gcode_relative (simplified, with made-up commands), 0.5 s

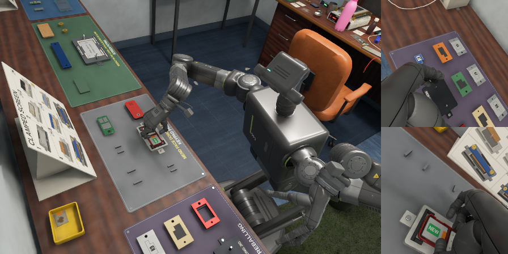R 483 -180 900, 0 0 -100, 98 21 0, 22, tips 17 21 107, 17 73 108, 6 44 74, -10 41 64, -22 40 59. L 307 323 1106, 68 -38 -63, -11 -90 42, 96, tips 15 12 123, 21 -106 124, 4 -106 125, -13 -107 122, -28 -104 102. Base. Camera 686 521 1746, -31 -61 -73, -94 33 11

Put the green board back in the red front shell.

T1 G91 G1 X22.3 Y-19.8 Z11.5 A0.0 B0.0 C0.0 S29.2
T1 M100 (thumb) -1.0 -4.4 0.0
T1 M100 (index) -0.8 5.0 0.1
T1 M100 (ring) 0.0 -1.0 0.8
